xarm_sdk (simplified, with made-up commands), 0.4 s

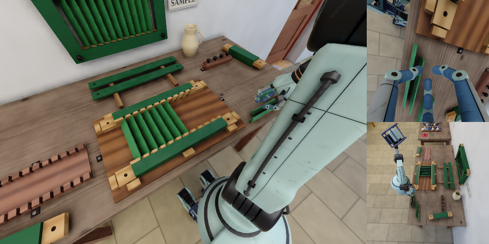R 147 -343 82, 31 10 -95, 90 -36 25, 24, tips 0 -20 146, 17 10 146, -17 10 146. Base. Head -37 56. Camera 34 168 517, 45 -33 -83, -60 -80 0
arm.set_servo_cartesian([147.4, -342.5, 82.1, 165.0, -11.6, 71.4])
arm.set_gripper_position(142)
arm.move_thumb(0.0, -20.3, 146.2)
arm.move_index(17.0, 9.6, 146.4)
arm.move_middle(-17.0, 10.2, 146.2)
base.move(0.0, 0.0, 0.0)
head.move(-36.7, 56.2)

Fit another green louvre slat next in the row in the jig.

arm.set_servo_cartesian([119.0, -391.0, 77.6, 160.3, -1.3, 82.7])
arm.set_gripper_position(143)
arm.move_thumb(0.0, -20.4, 146.2)
arm.move_index(17.3, 9.7, 146.5)
arm.move_middle(-17.1, 10.1, 146.1)
base.move(0.0, -0.2, 0.0)
head.move(-36.6, 56.2)
